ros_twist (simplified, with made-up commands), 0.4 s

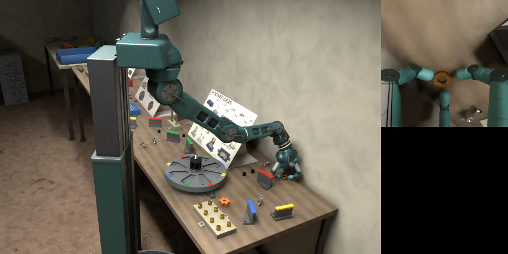R 620 202 8, 2 0 -100, -86 51 -2, 44, tips 0 -30 136, 26 15 136, -26 15 136. Base. Camera 203 -1147 878, -2 91 -42, 100 4 3

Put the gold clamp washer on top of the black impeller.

twist: {linear: {x: -0.001, y: 0.000, z: -0.024}, angular: {x: 0.00, y: 0.00, z: 0.00}}
gripper: {position: 0.044}
thumb: {thumb_x: 0.000, thumb_y: 0.000, thumb_z: 0.000}
index: {index_x: 0.000, index_y: 0.000, index_z: 0.000}
middle: {middle_x: 0.000, middle_y: 0.000, middle_z: 0.000}
cmd_vel: {linear: {x: 0.000, y: 0.000}, angular: {z: 0.000}}
